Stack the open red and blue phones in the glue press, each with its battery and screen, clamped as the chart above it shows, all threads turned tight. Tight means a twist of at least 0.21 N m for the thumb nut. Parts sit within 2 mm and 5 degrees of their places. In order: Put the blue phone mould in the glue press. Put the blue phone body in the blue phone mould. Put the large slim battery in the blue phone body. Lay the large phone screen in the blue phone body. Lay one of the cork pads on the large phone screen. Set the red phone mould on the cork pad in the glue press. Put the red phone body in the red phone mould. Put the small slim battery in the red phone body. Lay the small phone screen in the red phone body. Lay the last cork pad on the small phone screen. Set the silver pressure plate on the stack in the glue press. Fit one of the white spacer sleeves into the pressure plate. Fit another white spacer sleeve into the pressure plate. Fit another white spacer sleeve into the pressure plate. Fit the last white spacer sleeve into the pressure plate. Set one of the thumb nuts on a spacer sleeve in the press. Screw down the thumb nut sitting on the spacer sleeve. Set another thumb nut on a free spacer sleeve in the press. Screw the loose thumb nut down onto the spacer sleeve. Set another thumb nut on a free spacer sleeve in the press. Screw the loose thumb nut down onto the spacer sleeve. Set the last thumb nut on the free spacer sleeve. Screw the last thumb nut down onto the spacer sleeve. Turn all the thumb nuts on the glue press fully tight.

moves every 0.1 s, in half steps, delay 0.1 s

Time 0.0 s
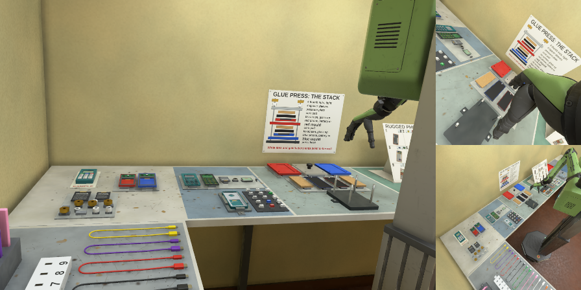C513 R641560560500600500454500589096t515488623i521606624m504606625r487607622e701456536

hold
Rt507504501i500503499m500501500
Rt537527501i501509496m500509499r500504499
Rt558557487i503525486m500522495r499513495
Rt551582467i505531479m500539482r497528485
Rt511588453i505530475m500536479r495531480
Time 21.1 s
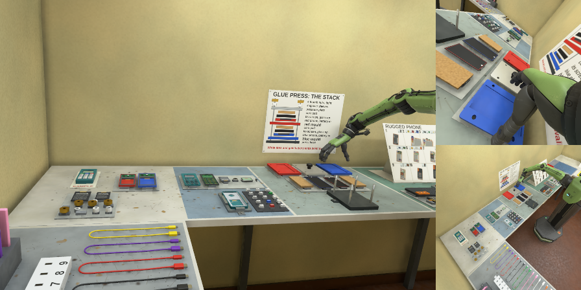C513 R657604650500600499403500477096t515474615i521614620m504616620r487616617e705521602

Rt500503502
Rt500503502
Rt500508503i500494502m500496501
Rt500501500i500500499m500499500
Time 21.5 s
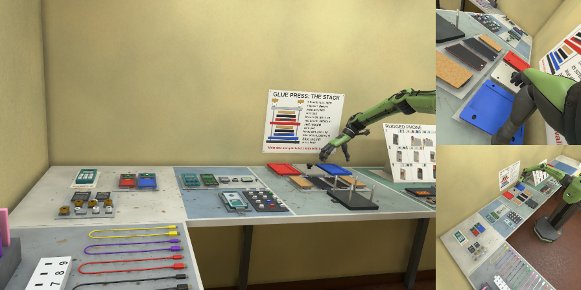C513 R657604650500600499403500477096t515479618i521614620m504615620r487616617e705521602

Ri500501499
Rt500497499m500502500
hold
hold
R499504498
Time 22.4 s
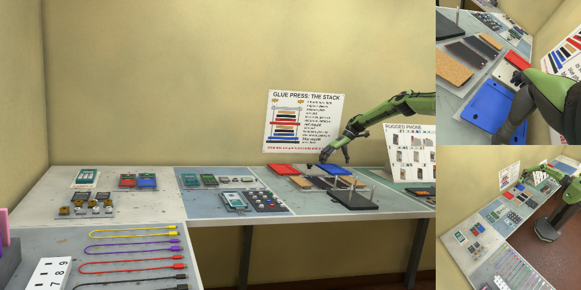C513 R657609650500600500403500478096t515479618i521614619m504615621r487616617e705527602

R500542500e498544501
R500528500e498530501
hold
hold
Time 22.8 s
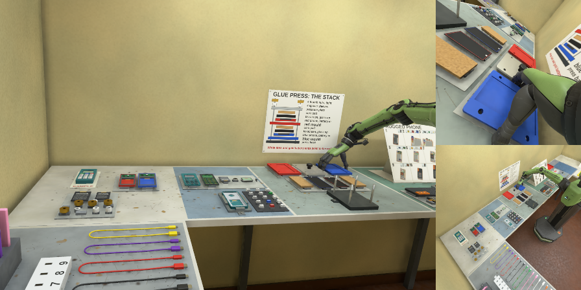C513 R657617650500600500403500478096t515479618i521614619m504615621r487616617e705534602

hold
hold
hold
hold
hold
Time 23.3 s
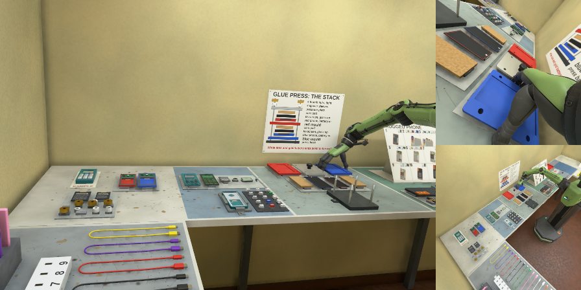C513 R657616650500600500403500478096t515479618i521614619m504615621r487616617e705533602

hold
Rt500507504i500495503m500495503r500494503
Rt500509505
Rt500505503i500495503m500494503r500495503
Rt500500499i500500499m500493503r500501500
Rt500504501i500497501m500498500r501500500
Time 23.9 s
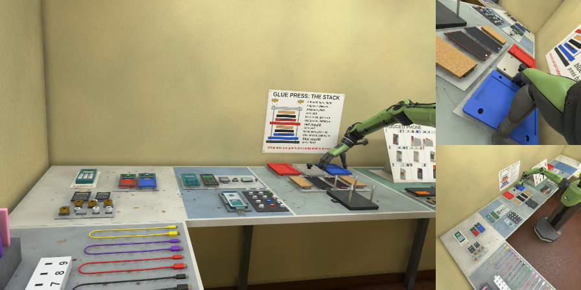C513 R656616650500600500403500478096t515481620i521613621m504612623r487611619e705533602

Rt500516505i500493503m500496500r500498501
Rt500525507i500487505m500494501r500496501
Rt500531507i500484505m500491502
Ri499483505r500495501
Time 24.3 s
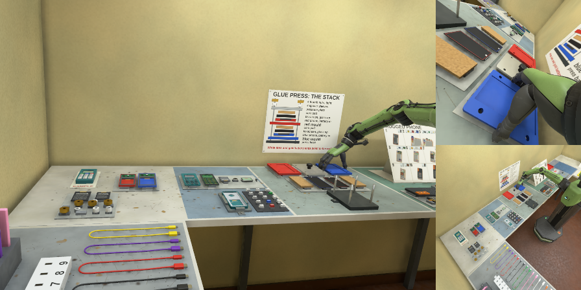C513 R657616650500600500403500478096t515483621i521612621m504611623r488611619e705533602

Rt500529506r500496501
hold
Ri500484505
hold
R500502500
R500492500e502490499
R500480500e502476499
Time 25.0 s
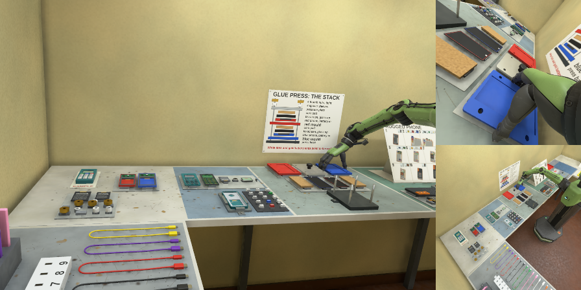C513 R657615650500600500403500478096t515484621i521612621m504611623r487611619e705533602

R499466498e500464500
R501454497e500458500
R501446497t501519502i500490503m500493502e498454501
R500446500t500481497i500507499m500502501r500499501e498454501
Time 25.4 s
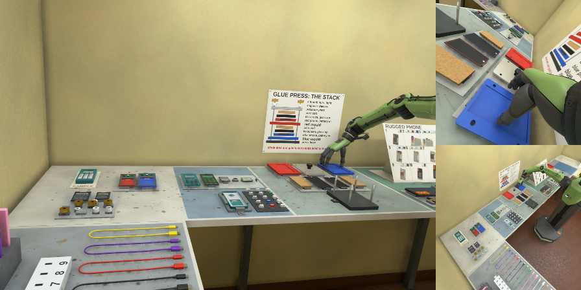C513 R657606650500600499403500477072t515512627i521596626m504602625r488607620e704524602

R500502500500500500500e504494500
Rt500478496i500509498r500499501e502524499
Ri500503499
hold
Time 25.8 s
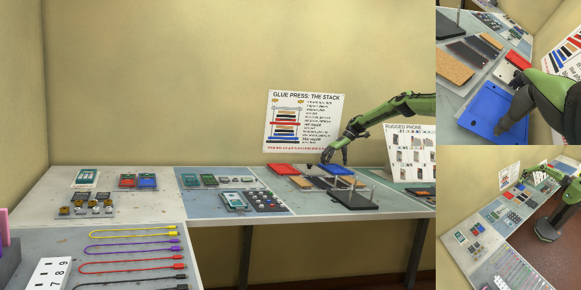C513 R657607650500600499403500477096t515490624i521605624m504605626r488606621e704524602

hold
Rt500499500
R499494498e500492500
R500484500e500482500
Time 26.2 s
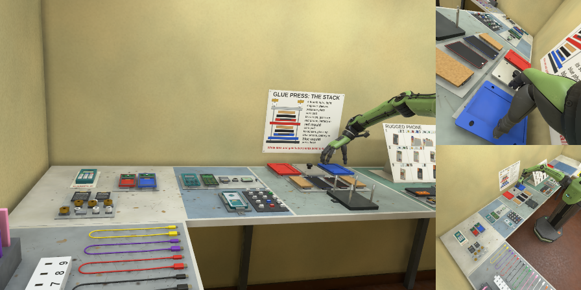C513 R657606650500600499403500477096t515488623i521603625m504605626r488606621e704524602

R500472500e500472500
R501474497e500474500
R501486497
hold
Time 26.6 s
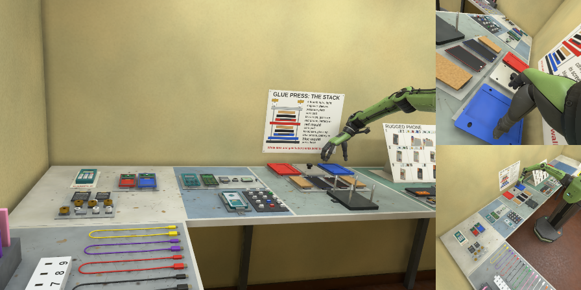C513 R657601650500600499403500477096t515488623i521603625m504605626r488606621e704519602

hold
hold
hold
R501508497502500499500t500498499i500505498m500504498r500503499
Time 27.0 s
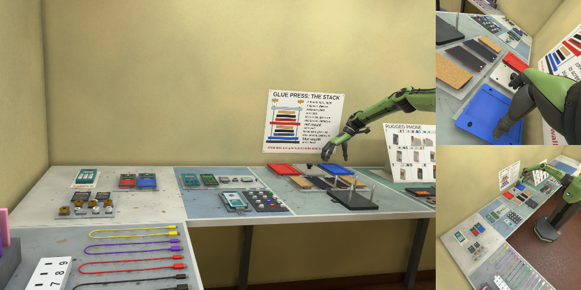C513 R657602650500600499403500477096t515488623i521603625m504605626r488606621e704519602

R503516497t500490495i500514493m500510495r500509495
R503512497
R502504499
hold
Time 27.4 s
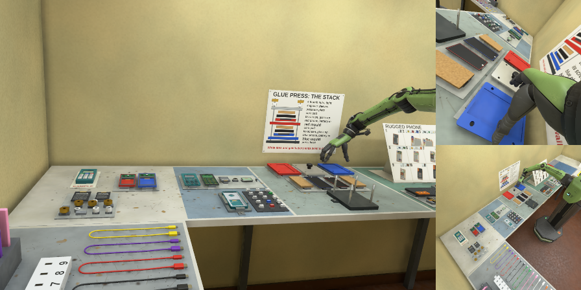C513 R657604650501600500403501477096t515479619i521613621m504615621r488615617e705520602

R500500500500500500500
hold
Rt500500499
hold
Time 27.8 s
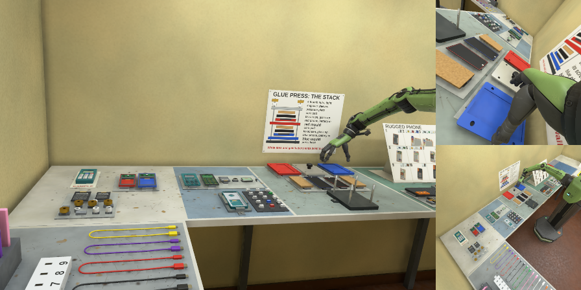C513 R657604650501600500403501478096t515479618i521613621m504615621r488615616e705520602

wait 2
R509496505
R517492508500498500500
R514494507
hold
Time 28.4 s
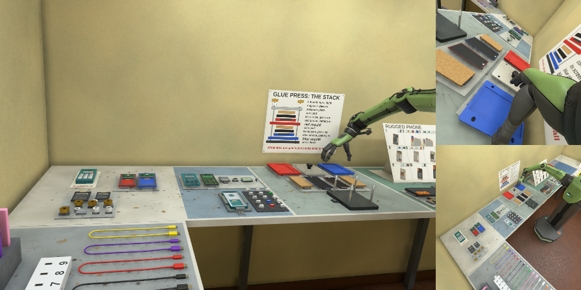C513 R660603651500600500403500477096t515479618i521613621m504615621r488615616e706520602

hold
hold
R499504498
R500516500e500518500
R500534500e500536500
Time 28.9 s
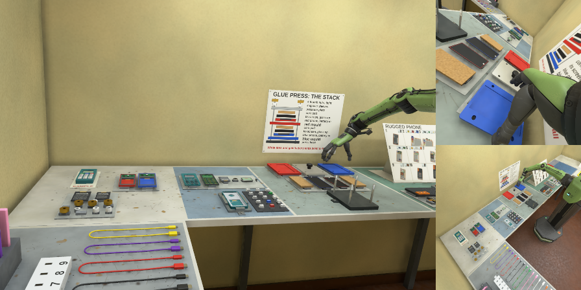C513 R660604651501600500403501477096t515479618i521613621m504615621r488615616e706521602

R500548500e502546499
R498550501e502546499
R500544500e500546500
R500530500e500536500
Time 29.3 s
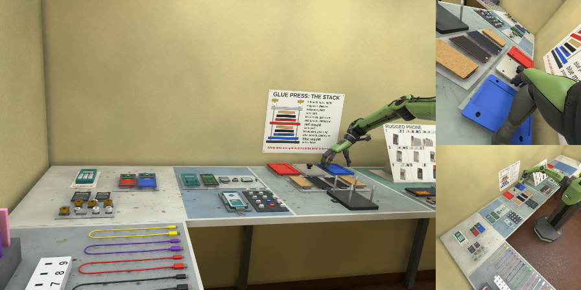C513 R660614651501600500403501477096t515479618i521613621m504615621r488615616e706531602

R500514500i501504497e500518500
Ri501504497
Ri501504496
Ri501505495
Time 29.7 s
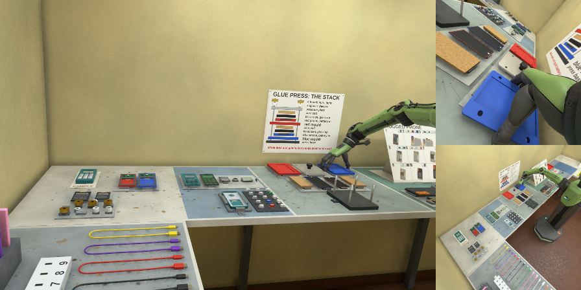C513 R660616651500600500403500477096t515479618i521615620m504615621r488615616e706534602

Ri500501497
Ri500498501
hold
hold
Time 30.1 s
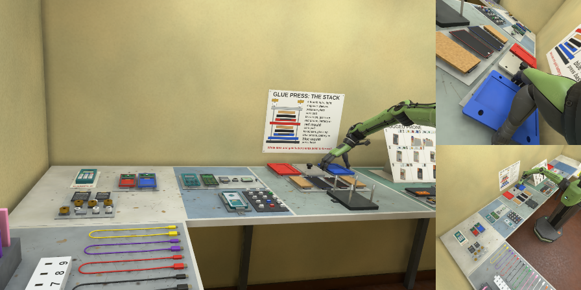C513 R660617651501600500403501477096t515479618i522617618m504615621r488615616e706534602

hold
Rt500503502i500495503m500495503r500497502
Rt500509505i500494503m500494503r500491505
Rt500509505i500494503m500494503r500496503
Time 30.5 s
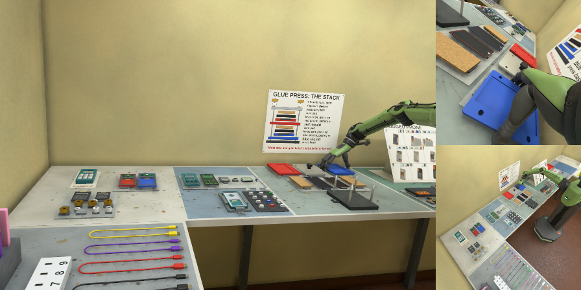C513 R660616651500600500403500477096t515481620i521613621m504614622r488612618e706534602

Rt500498498i500499500m500492503r500496503
Rt500502500i500498501m500498500r500499500
Rt500516505i499493503m500496501r500497501
Rt500526507i499489504m500494501r500496501
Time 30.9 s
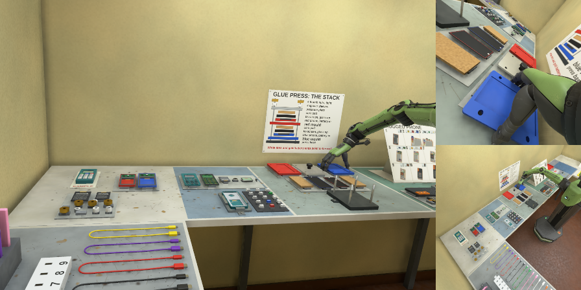C513 R659616651500600500403500476096t515481620i521612621m504612623r488611620e706534602

Rt500531507i499485505m500491502
Rm500491501r500495502
Rt501528506i500484505r500494502
hold
Rr501493502
hold
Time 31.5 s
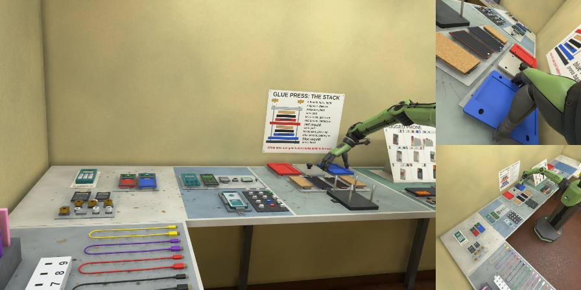C513 R659616651501600500403501476096t515483621i521612621m504611623r488611620e705533602

hold
R502498499
R502486499e503486501
R502472499e503472501
R502458499e502462499
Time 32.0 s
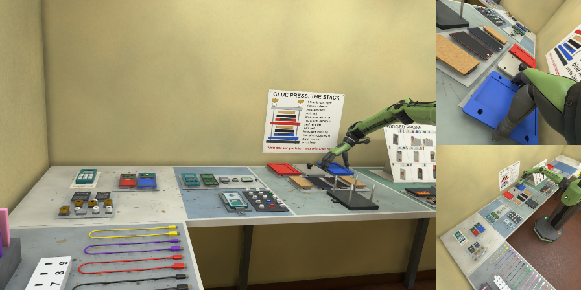C513 R660613651501600500403501477096t516484621i521612621m504610623r488610620e706530602

R499448498t498528505r500495502e500456500
R499440498e496452500
R500442500e496452500
R501450497r500493502e500454500
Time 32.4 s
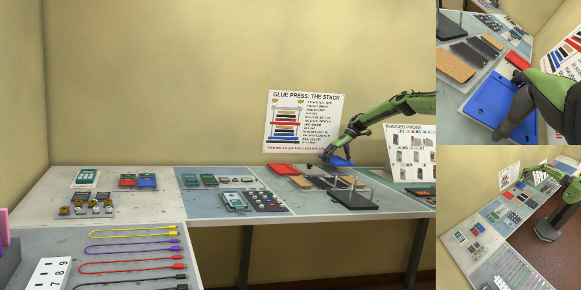C513 R660602651501600499403500476096t515484621i521612621m504610623r487610620e705520602

R500452496e500456500
R501452497e500456500
R501450497e500454500
R501452497e500456500
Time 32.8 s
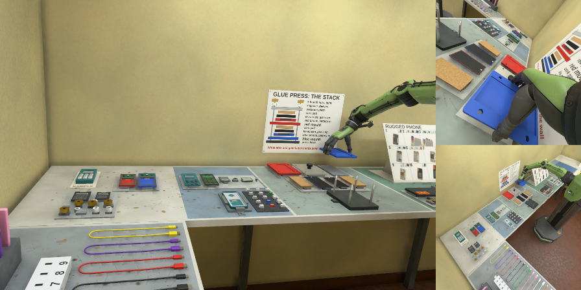C513 R660592651501600499403500476096t515484621i521611621m504610623r487610620e705510602

R501452497e500456500
R501452497e500456500
R501452497e500456500
R501452497e500456500
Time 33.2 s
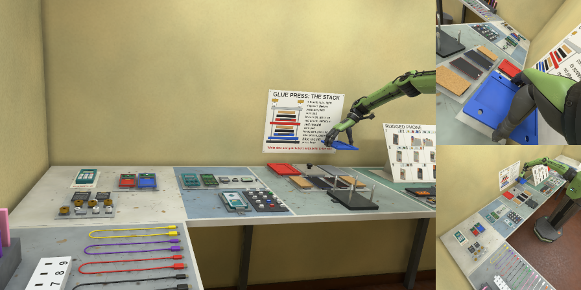C513 R660582651501600499403500476096t515484621i521611621m504610623r487610620e705500602

R501452497e500456500
R501458497e502456499
R501470497e503464501
R499484498t497528505r501494502e502480499
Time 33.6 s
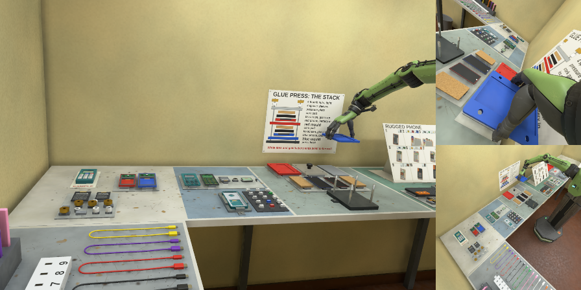C513 R660574651501600500403501477096t515484621i521611621m504610623r487610620e706491602

hold
hold
R481514482
R462532460
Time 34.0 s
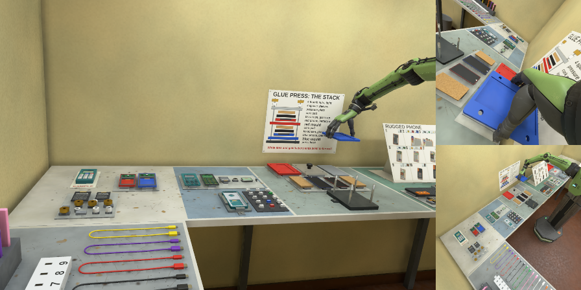C513 R658575650501600500403501477096t514484621i521611621m504610623r488611620e706490602

R450544441t500527505i500485504r501493502
R447546430
R449544420
R453540414500500500500
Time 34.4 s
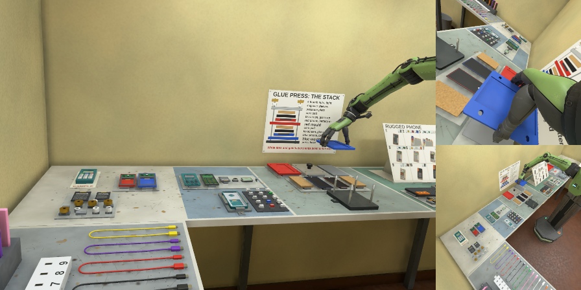C513 R648584635501600500403501477096t514483621i521610621m504610623r488610620e704489602

R457536409
R461530408
R466524404
R472520399498500501500t501528506r500494502
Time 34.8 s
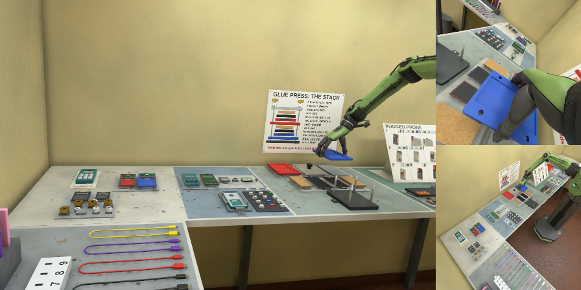C513 R639591616501600500403501477096t514483621i521610621m504610623r488610620e703488602

R480514395
R484508395
R490502395
R494496393499500498500
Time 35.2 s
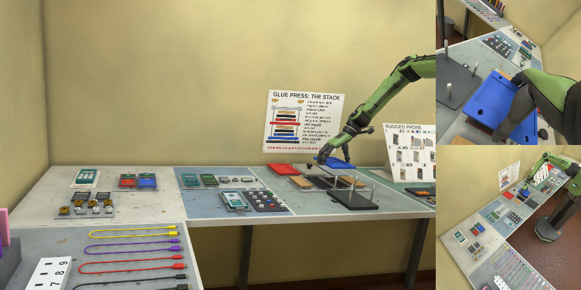C513 R636594593501600499403501477096t515483621i521610621m504610623r488610621e701487602

R501490394
R508486396
R513480398498500501500
R517474405
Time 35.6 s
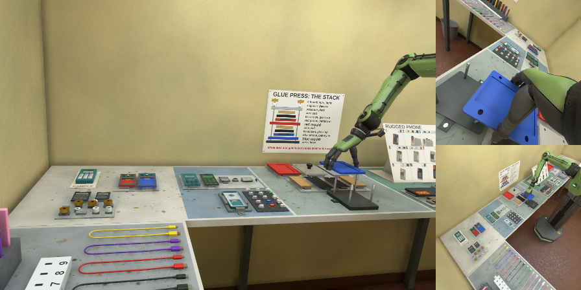C513 R637591571502600499403502477096t515483621i521610621m504610623r488610621e700486602

R519474419
R518476433
R515480450497500499500
R512484464
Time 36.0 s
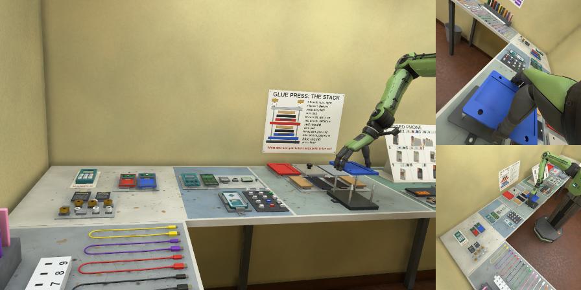C513 R641586557502600498403502477096t515483621i521610621m504610623r488610621e699485602

R506490480
hold
hold
hold
hold
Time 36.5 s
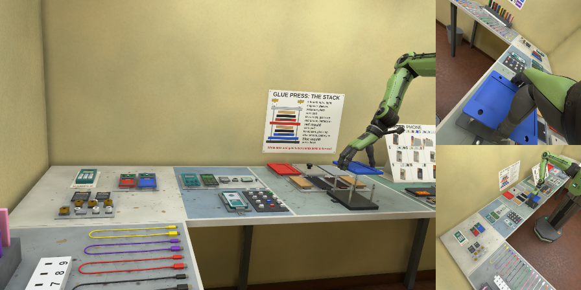C513 R642585554502600498403502477096t515483621i521610621m504610623r488610621e698485602

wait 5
R500500500
R500510500e498510501
R502526499e497526499
R499540498e500538500
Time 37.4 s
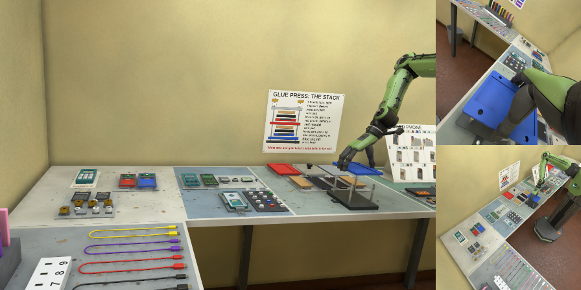C513 R642587554502600498403502477096t515483621i521610621m504610623r488610621e699487602

R499542498e497542499
R499534498e496536500
R499518498t499528506m499491502r500495501e497520499
Re498506501
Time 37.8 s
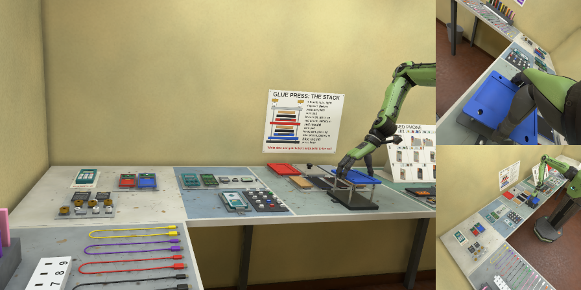C513 R642595554502600498403502477096t515483621i521610621m504610623r488610621e698495602

hold
hold
Rr501497501
hold
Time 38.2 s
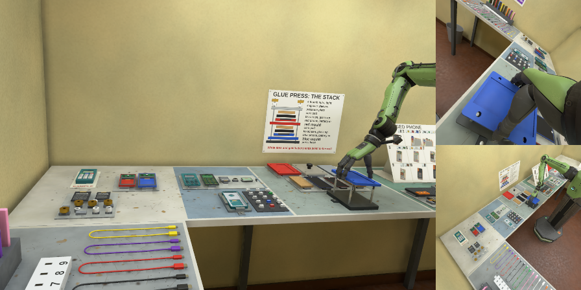C513 R641594554503600498403502477096t514484621i521608622m503609624r487609621e697494602

R501504502501500502500
Rt500524505i501490503m500494501
Rt500518504i501493502m500495501r500498500
Rt500516504i501494502m500496501
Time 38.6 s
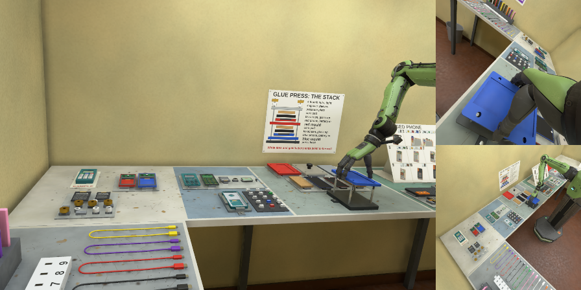C513 R641594554503600499403503477096t514484621i522609622m504609624r488609620e696493601

Rt500510503i500497501m500498500r500499500
Rr500501500
Rt501511503i500497501
hold
Rm500497501r500498501
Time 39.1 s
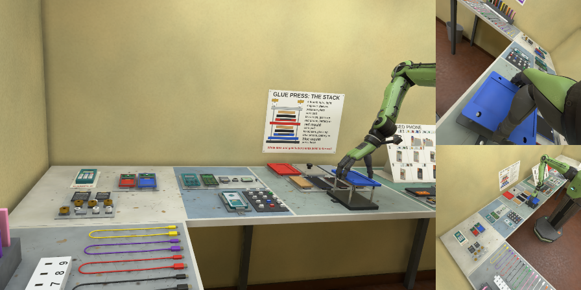C513 R641594554503600499403503478096t514483621i521610622m504610623r488610620e697494601

R500500500500500500500
R500498500501500497500
R499498498502500495500
Rt501508503r500498501
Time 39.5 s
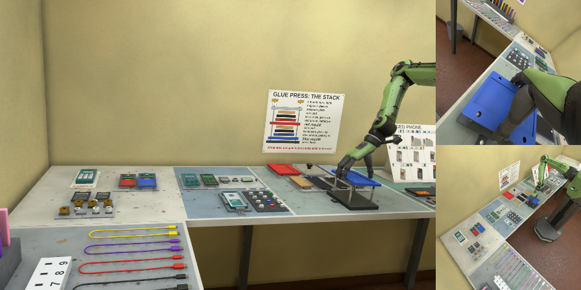C513 R642594554505600499403504477096t514485622i521609622m504610624r488609620e693491601

R499500498501500497500t501508503i499497501m500499500
Rt501508502i499497501m500499500r500498501
Rt501509502i499496501m500498500r500497501
Rt501510502i500495502
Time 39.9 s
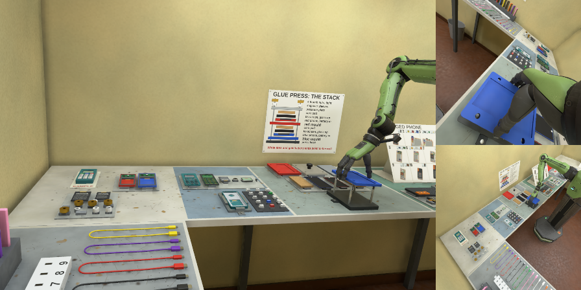C513 R641594553507600500403507477096t515490624i521608622m504608624r488608621e690489600

Rt501513503i500493503m500494502
Rt501514503i500491504m500494502r500497501
Rt501511503i500492503
Rt501507502i500494502m500496501r500499500
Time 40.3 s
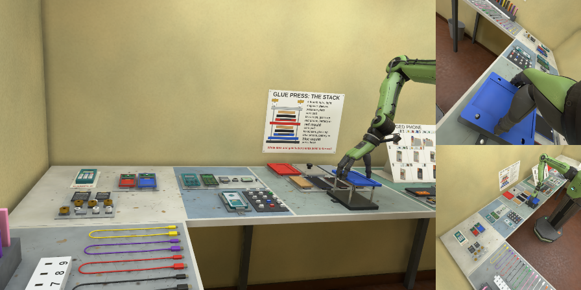C513 R641593553507600500403507477096t515494625i521606624m504607625r488607622e689489600

Rt501504501i500496502m500497501
Rt501502501i500498501m500498501
Rt501501500
Rt501500500i500498501m500499500
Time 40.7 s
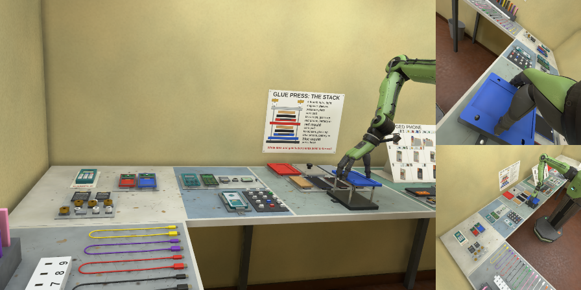C513 R641593553507600500403507477096t514493625i521607624m504606626r488606622e689489600

Rt501500500
R503500503
R503496503t501500500i499499500
R502496504t501499500
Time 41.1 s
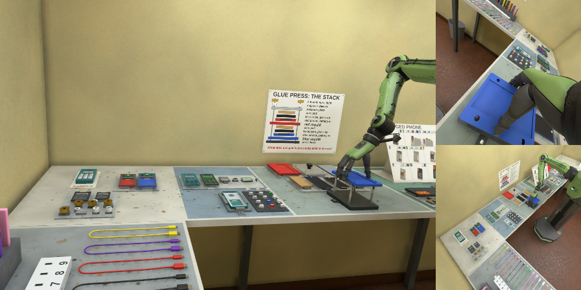C513 R641593553507600500403507477096t514493624i522607624m504606625r488606622e689488600

hold
Rt500501500i500501500m500499500
Rt500501500
Rt500498499
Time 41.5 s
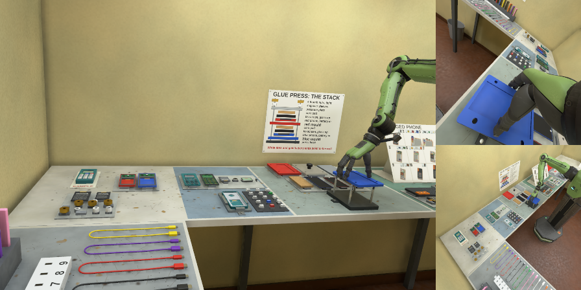C513 R641593554507600500403507478096t515492624i521603625m504605625r488606622e691489600

Rt500496499m500501500
R500500500499502498500t500496499i500501500
R497500499502502495500t500498500
hold
